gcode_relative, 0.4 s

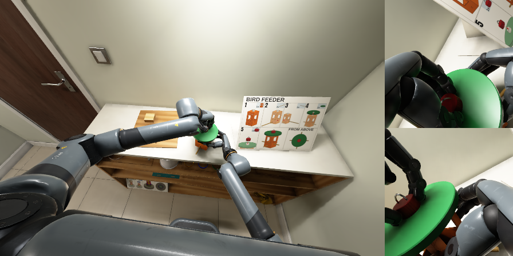R 548 -32 81, 37 84 -39, 92 -40 1, 65, tips 17 5 124, 27 87 125, 6 88 125, -16 82 121. L 557 -4 149, 0 -1 -100, -79 61 -1, 25, tips 17 -26 123, 25 -66 124, 6 -68 125, -13 -42 58. Head 7 52. Camera 124 10 691, 62 8 -78, 12 -99 0

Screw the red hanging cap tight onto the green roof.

T1 G91 G1 X0.0 Y0.0 Z0.0 A0.0 B0.0 C0.0 S50.4
T2 G91 G1 X-1.1 Y0.6 Z-0.2 A0.0 B-0.3 C-30.0 S10.1
